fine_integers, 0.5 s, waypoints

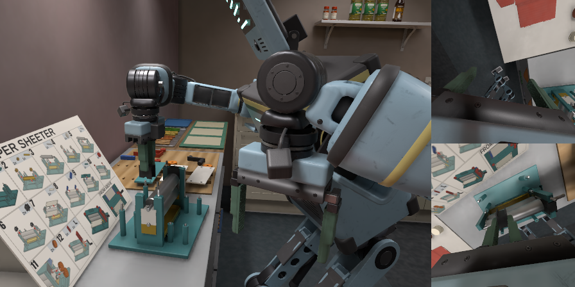R 491 -17 196, -1 0 -100, -58 -82 1, 20. L 329 418 240, 0 0 -100, 70 -71 -1, 110. Base. Camera 506 747 471, -24 -93 -27, -97 24 3
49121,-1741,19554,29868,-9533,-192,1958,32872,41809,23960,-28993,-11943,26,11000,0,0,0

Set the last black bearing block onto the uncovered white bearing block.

48853,6653,19290,30690,-6561,-180,1177,32888,41827,23953,-29003,-11947,28,11000,6,10,1
